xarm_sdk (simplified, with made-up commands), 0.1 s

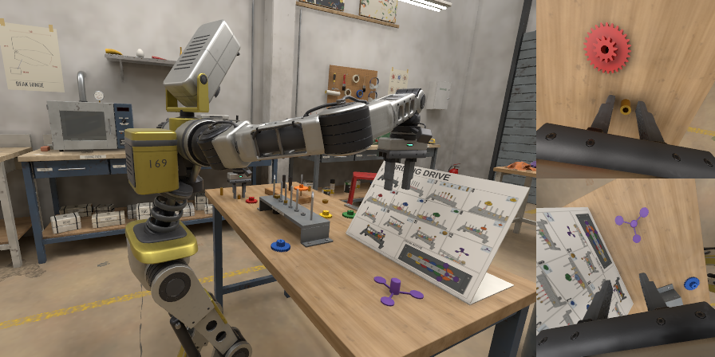R 440 -442 245, 0 0 -100, -95 31 0, 44. L 407 362 16, 0 0 -100, -99 16 0, 35. Base. Camera -225 -824 407, 55 81 -22, 83 -56 2
right.set_servo_cartesian([440.0, -442.5, 244.9, -180.0, -0.1, -108.1])
right.set_gripper_position(338)
left.set_servo_cartesian([407.1, 361.8, 16.3, -179.7, -0.1, -99.4])
left.set_gripper_position(269)
base.move(0.0, 0.0, 0.0)

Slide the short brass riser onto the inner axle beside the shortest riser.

left.set_servo_cartesian([407.3, 361.9, 16.3, -180.0, -0.4, -99.4])
left.set_gripper_position(8)
